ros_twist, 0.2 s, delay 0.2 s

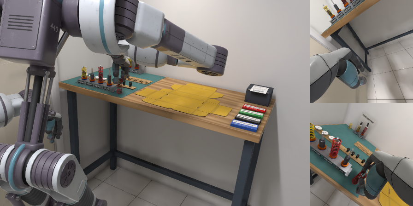R 528 -77 911, 0 0 -100, 98 -19 0, 10, tips 24 35 133, 26 78 135, 9 54 85. L 274 169 688, 0 0 -100, -100 0 0, 20, tips 22 -38 153, 30 -78 154, 6 -78 154. Base. Camera -753 -479 1333, 92 16 -36, 19 -98 6

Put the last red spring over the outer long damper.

right_twist: {linear: {x: 0.033, y: 0.056, z: 0.158}, angular: {x: 0.01, y: 0.00, z: 0.17}}
right_gripper: {position: 0.000}
right_thumb: {thumb_x: 0.000, thumb_y: 0.000, thumb_z: 0.000}
right_index: {index_x: -0.002, index_y: -0.005, index_z: -0.005}
right_middle: {middle_x: 0.000, middle_y: 0.000, middle_z: -0.005}
left_twist: {linear: {x: 0.000, y: 0.000, z: 0.000}, angular: {x: 0.00, y: 0.00, z: 0.00}}
left_gripper: {position: 0.020}
left_thumb: {thumb_x: 0.000, thumb_y: 0.000, thumb_z: 0.000}
left_index: {index_x: 0.000, index_y: 0.000, index_z: 0.000}
left_middle: {middle_x: 0.000, middle_y: 0.000, middle_z: 0.000}
cmd_vel: {linear: {x: 0.000, y: 0.000}, angular: {z: 0.00}}
